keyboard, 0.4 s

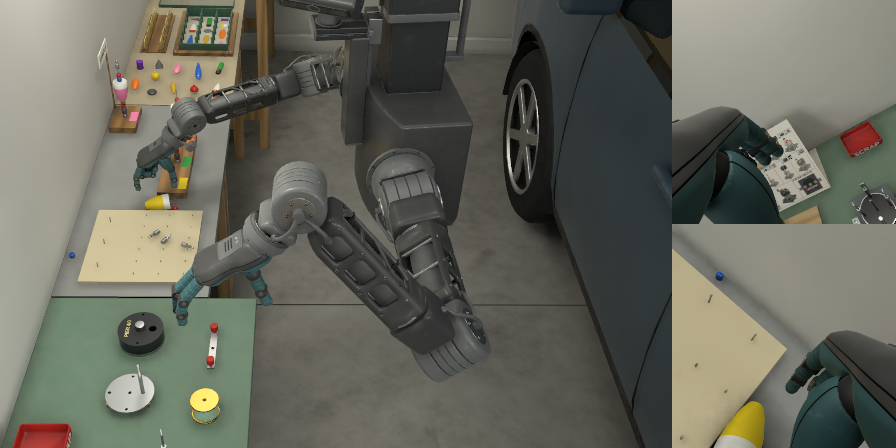R -429 1319 1680, 1 100 0, -98 1 -20, 52, tips 15 1 125, 15 93 125, 7 44 74, -10 40 66. L -129 837 800, 0 100 0, 99 0 15, 96, tips 15 12 123, 21 -106 124, 4 -106 125, -13 -107 122. Base. Camera 1389, 2 65 76, 100 -4 0

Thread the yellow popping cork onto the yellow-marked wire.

R> d1 f40 s8 e4 x1
